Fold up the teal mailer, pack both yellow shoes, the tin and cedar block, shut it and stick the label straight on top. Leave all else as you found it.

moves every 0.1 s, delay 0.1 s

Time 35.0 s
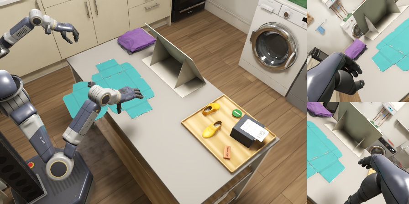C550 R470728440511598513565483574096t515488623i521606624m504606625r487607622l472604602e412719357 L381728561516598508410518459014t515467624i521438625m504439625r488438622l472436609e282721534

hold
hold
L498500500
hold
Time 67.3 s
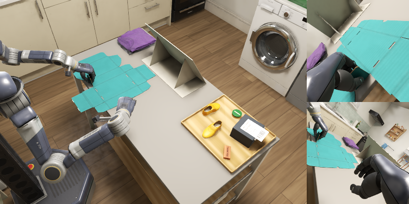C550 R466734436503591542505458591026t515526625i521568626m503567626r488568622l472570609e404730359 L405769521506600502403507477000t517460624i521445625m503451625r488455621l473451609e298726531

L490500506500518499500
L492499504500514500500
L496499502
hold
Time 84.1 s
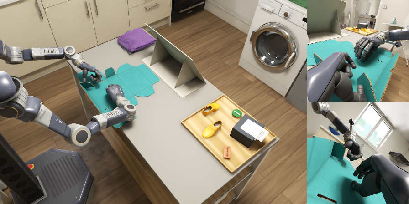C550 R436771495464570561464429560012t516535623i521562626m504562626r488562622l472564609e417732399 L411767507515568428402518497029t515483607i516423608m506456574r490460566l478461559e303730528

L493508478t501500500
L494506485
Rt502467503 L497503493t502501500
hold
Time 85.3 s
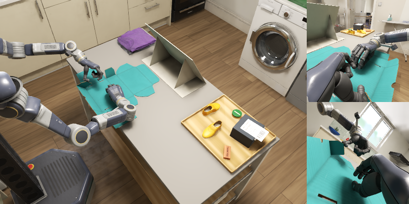C550 R436771495464570561464429560012t515535623i521562626m504562626r488562622l472564609e416732399 L415756511508579439403519512030t517484607i516423608m506456574r490460566l478461559e311718539

L502490540524515496500
L493497541522515495500
L485503543521515494500e496486509
L479508544520514493500e489490507
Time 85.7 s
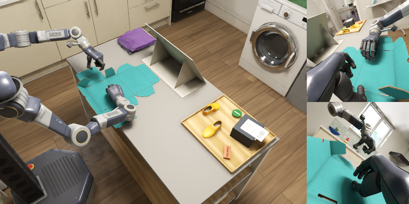C550 R436771495463570561464429560012t515535623i521562626m504562626r488562622l472564609e416732399 L414753530503595470410516540030t516484607i516423608m506456574r490460566l478461559e314709545

L475513540517513494500e485496503
Rt499467503 L473518535515511496500e484501500
Rt499467502 L471528525510507498500e482508495
L468538513505503501500e480514490
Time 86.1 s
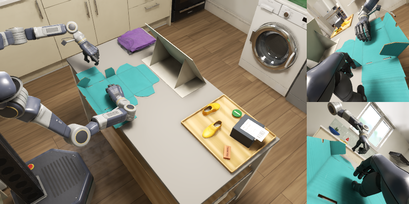C550 R436771495463570561464429560012t515535623i521562626m504562626r488562622l472564609e416732399 L403760547508599493420511559030t516484607i516423608m506456574r490460566l478461559e307709545

L473539504e484515490
L484531501501500501500
L493523499501500501500
L499517498
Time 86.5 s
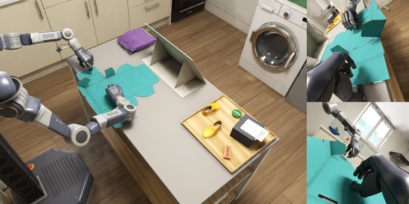C550 R436771495464570561464429560012t515535623i521562626m504562626r488562622l472564609e416732399 L393775550506600496420508560030t516484607i516423608m506456574r490460566l478461559e302715541

L503510495
Rt499468503 L504505493
Rt500468503 L506505492
Rt500469503 L506505492
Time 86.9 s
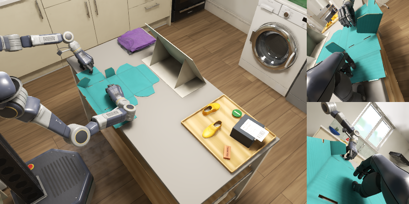C550 R436771495464570561463429560012t514534623i521562626m504562626r488562622l472564609e417732399 L394778548506600496420507560030t515484607i516423608m506456574r490460566l478461559e303716541

L505505492499500500500i500499500
L504504492498500499500
Rt500469503 L503502494496500498500t502501501
L502499495494500497500t502500500
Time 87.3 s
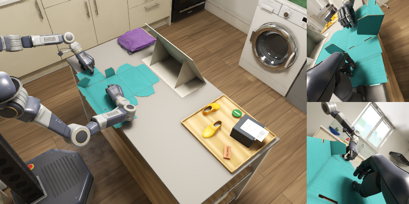C550 R436771495464570561463429560012t514535623i521562626m504562626r488562622l472564609e417732399 L395777547506600496420508560031t514485607i516422608m506456574r490460566l478461559e303716540

L502497495494500496500t503499500
Rt500470503 L501495496493500496500
L501493496492500495500
L501491496490500493500t503497499
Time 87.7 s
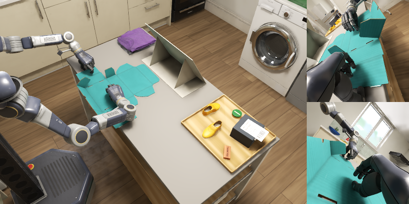C550 R436771495463570561464429560012t515535623i521562626m504562626r488562622l472564609e416732399 L396776546512599487421517559032t515486608i516422608m506456574r490460566l478461559e303718539

L501489496488500492500t503497498e501504496
L502488495488500492500e503503497
L504487494489500493500t504496498e503504497
L505486491490500494500t503496498e503505497
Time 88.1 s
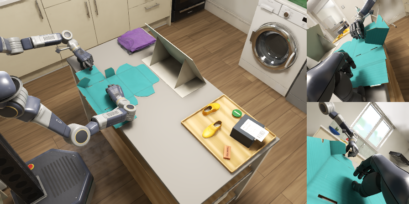C550 R436771495464570561464429560012t515535623i521562626m504562626r488562622l472564609e416732399 L396771546523593473424534555032t516485607i516422608m506456574r490460566l478461559e303720538

Rt500471503 L508487487492500495500e503504497
L511490482495500497500
L515492477498500499500
L514491480502500501500t499501500
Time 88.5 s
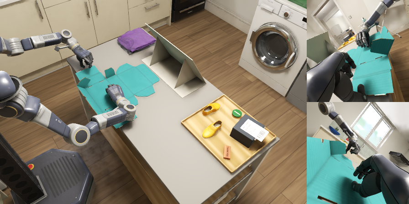C550 R436771495464570561463429560012t515535623i521562626m504562626r488562622l472564609e417732399 L399766541528589464426543552028t518482606i516422608m506456574r490460566l478461559e304721536

Rt499471503 L513489482503500502500t498502501
L512487483504500503500
Rt499471503 L511486482503500502500t499502501
L512486482502500502500t499501500e502494505
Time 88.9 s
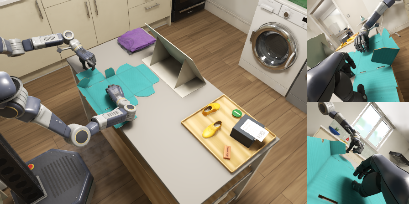C550 R436771495464570561464429560012t515535623i521562626m504562626r488562622l472564609e417732399 L405761534524592469425538554029t516483607i516422608m506456574r490460566l478461559e304720537

L512487482502500502500e504493506
L512488482502500501500e505494505
Rt499472504 L513490481502500501500
L513492481502500501500
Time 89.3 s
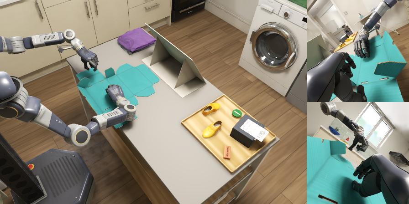C550 R436771495463570561464429560012t515535623i521562626m504562626r488562622l472564609e417732399 L410756526522593472424535555030t516484607i516422608m506456574r490460566l478461559e307717540

Rt499472503 L509495487
L504498494
hold
Rt498470503
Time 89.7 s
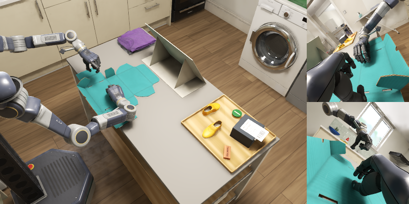C550 R436771495463570561464429560011t516536623i521562626m504562626r488562622l472564609e416732399 L413754521521594473424533556030t516484607i516422608m506456574r490460566l478461559e309717540

Rt498470503
hold
Rt498470503
Rt498469503 L500501501
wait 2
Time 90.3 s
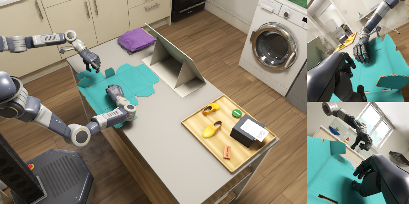C550 R436771495463570561464429560011t515535623i521562626m504562626r488562622l472564609e416732399 L413754521522594473424533555030t516484607i516422608m506456574r490460566l478461559e309717540

L496482505501499501500
L490468512503499502500e492481513
Rt497468502 L483482525507499504500e489479514
L477506536511500507500e489483510
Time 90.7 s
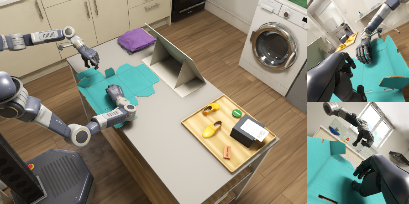C550 R436771495463570561464429560012t515535623i521562626m504562626r488562622l472564609e416732399 L410746525520595477423530556030t516484607i516422608m506456574r490460566l478461559e305711544

L475517541512500508500e489487507
L475522539511500508500e490490505
L479534530508500506500e493501499
L483547521504500504500e496512492
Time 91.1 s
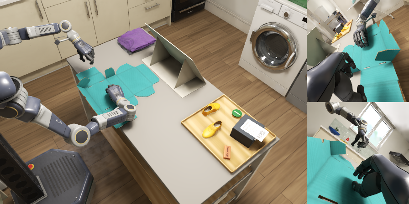C550 R436771495463570561464429560012t515535623i521562626m504562626r488562622l472564609e416732399 L399755543509599493420512559030t516484607i516422608m506456574r490460566l478461559e301708545

L487549514502500502500e499516490
Rt498469503 L490543510e501514491
L495532505501500501500
Rt498470503 L499522500
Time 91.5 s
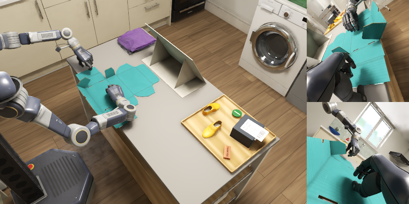C550 R436771495463570561464429560012t515535623i521562626m504562626r488562622l472564609e416732399 L393774549506600495420508559030t516484607i516422608m506456574r490460566l478461559e301714541

L502512496
L504506494
L506506492
L506506491
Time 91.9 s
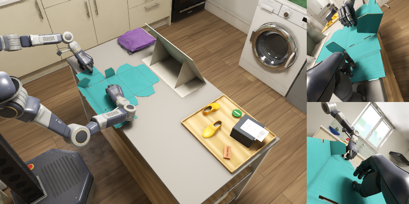C550 R436771495464570561463429560012t514535623i521562626m504562626r488562622l472564609e417732399 L394778548506600496419507559030t515484607i516422607m506456574r490460566l478461559e302715541

L505506491t501501500
L505505491
Rt499471503 L503503493497501498500i499500500
L502500495494501496500t502500500
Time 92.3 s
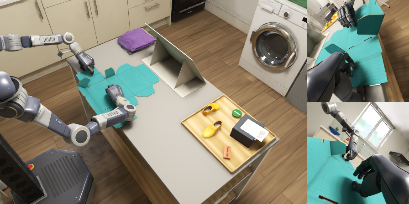C550 R436771495464570561463429560012t514535623i521562626m504562626r488562622l472564609e417732399 L395777546506600497420506559031t514485607i516422608m506456574r490460566l478461559e303716541

L502498496493500496500t503499500
Rt499471503 L502496496493500496500
L501493496491500494500t503498500
L501491496489500493500
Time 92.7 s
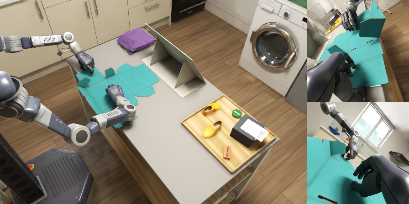C550 R436771495463570561464429560012t516535623i521562626m504562626r488562622l472564609e417732399 L396776546511599488421516559032t515486608i516422608m506456574r490460566l478461559e302718539

L501489496488500492500t503497499
L502488495488500492500t504496498
L503487493489500492500e501504497
Rt498472503 L505486490490500493500
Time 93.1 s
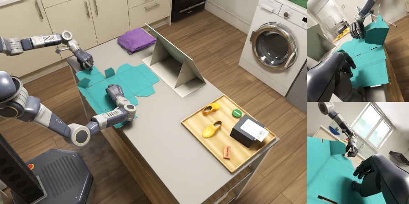C550 R436771495464570561464429560012t516535623i521562626m504562626r488562622l472564609e417732399 L396772546523593473423534554032t515486608i516422608m506456574r490460566l478461559e303720537

L508487486492500495500t503496498
L511489482t503496498
L516491476t503496498
L519494472500500501500
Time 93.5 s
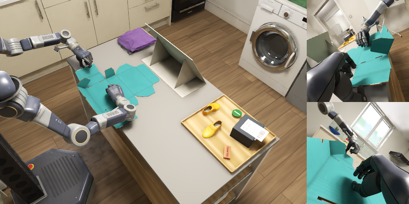C550 R436771495464571561463429560013t515534623i521562626m504562626r488562622l472564609e417732399 L397765543528590466426543551030t517484607i516422608m506456574r490460566l478461559e302720537

L519495470502500502500
Rt499474503 L518496471503501503500e503499502
Rt500474503 L517495475503500502500t500504501e504497504
L514486481502499501500t499503501
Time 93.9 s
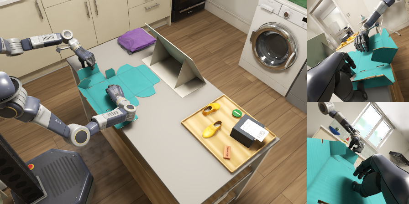C550 R437771494464570561464429560012t515535623i521562626m504562626r488562622l472564609e417732399 L405762533524592469424537554027t519481606i516422608m506456574r490460566l478461559e304719538

L512486481502500501500
L513487481t498502500
L514490480502500501500
Rt499472503 L513492481t499501500
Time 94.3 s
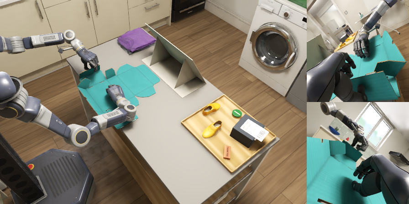C550 R437771494464570561464429560012t515535623i521562626m504562626r488562622l472564609e417732399 L410756525522593472424535555030t517484607i516422608m506456574r490460566l478461559e307718540

R495511501499499500500 L508496488e505496503
Rt499471503
L500501500500500500500
hold
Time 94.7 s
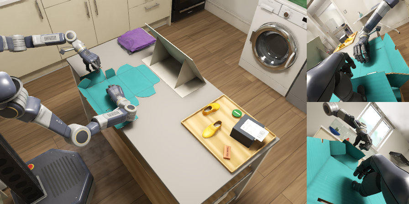C550 R437771494463570561463429560012t515535623i521562626m504562626r488562622l472564609e417732399 L413754521522594474423533555031t516484607i516422608m506456574r490460566l478461559e308716541

L499498501
L495483508500499500500
L491467513
Rt498470503 L492463507500496501500
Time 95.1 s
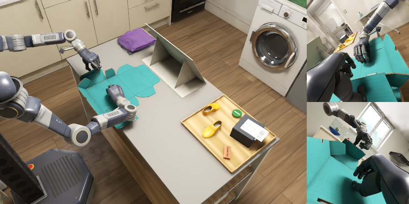C550 R437771494463570561463429560012t515535623i521562626m504562626r488562622l472564609e417732399 L412749523522594474423533554031t516485607i516422608m506456574r490460566l478461559e306714542

L495468496501492504500e490481511
Rt498470502 L495481486502484507500e487479511
L494493479503477510500e487479510
L493499476503475510500e493481509
